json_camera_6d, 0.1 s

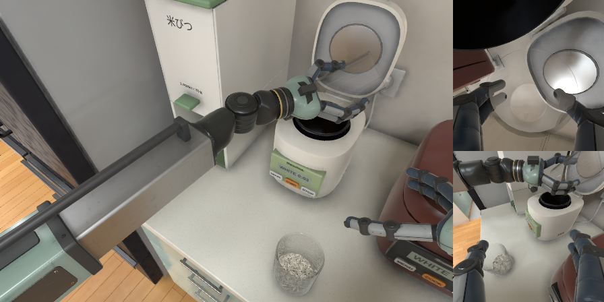R 254 77 451, -44 -17 88, 84 -41 35, 126, tips 0 -75 146, 12 74 147, -12 74 147. L 255 -134 595, 93 -26 24, -32 -92 24, 77, tips 0 50 145, 12 -45 147, -12 -44 147. Camera 637, -6 -67 -74
{"right": {"position": [0.254, 0.077, 0.451], "rotation": [-0.308, -0.895, -0.323, 0.841, -0.415, 0.347], "gripper": 0.126, "thumb": [0.000, -0.075, 0.146], "index": [0.012, 0.074, 0.147], "middle": [-0.012, 0.074, 0.147]}, "left": {"position": [0.255, -0.134, 0.595], "rotation": [-0.160, 0.303, 0.940, -0.317, -0.917, 0.242], "gripper": 0.077, "thumb": [0.000, 0.050, 0.145], "index": [0.012, -0.045, 0.147], "middle": [-0.012, -0.044, 0.147]}}

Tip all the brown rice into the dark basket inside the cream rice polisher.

{"right": {"position": [0.254, 0.077, 0.450], "rotation": [-0.308, -0.895, -0.323, 0.842, -0.415, 0.346], "gripper": 0.126, "thumb": [0.000, -0.075, 0.146], "index": [0.012, 0.074, 0.147], "middle": [-0.012, 0.074, 0.147]}, "left": {"position": [0.255, -0.134, 0.595], "rotation": [-0.159, 0.302, 0.940, -0.317, -0.917, 0.241], "gripper": 0.062, "thumb": [0.000, 0.033, 0.144], "index": [0.012, -0.029, 0.145], "middle": [-0.012, -0.029, 0.145]}}
